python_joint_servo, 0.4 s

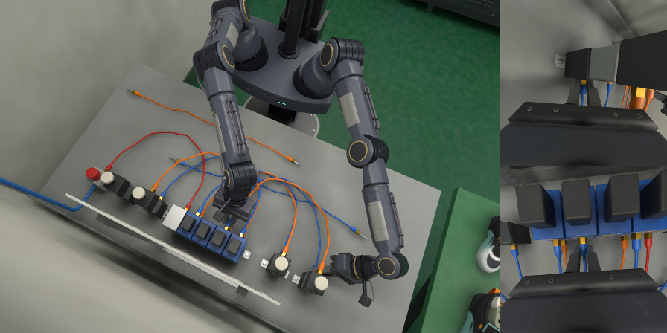R joints -26 74 11 40 -45 62 45, 678 96 98, 39 0 -92, -1 -100 0, 13. L joints 31 81 19 3 11 88 -25, 696 401 46, 37 -64 -68, -1 -73 68, 12. Torso joints 524. Base. Camera 813 225 1060, -32 -15 -94, -43 90 0
right.servo_j([-0.460, 1.290, 0.194, 0.692, -0.782, 1.079, 0.784])
right.gripper.move(0.013)
left.servo_j([0.543, 1.408, 0.334, 0.044, 0.193, 1.541, -0.433])
left.gripper.move(0.012)
torso.move(0.524)
base.move(0.000, 0.000, 0.000)

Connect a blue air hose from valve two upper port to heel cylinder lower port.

right.servo_j([-0.462, 1.284, 0.195, 0.699, -0.781, 1.082, 0.786])
right.gripper.move(0.000)
left.servo_j([0.596, 1.279, 0.347, 0.342, 0.209, 1.363, -0.473])
left.gripper.move(0.000)
base.move(0.001, 0.000, -0.002)
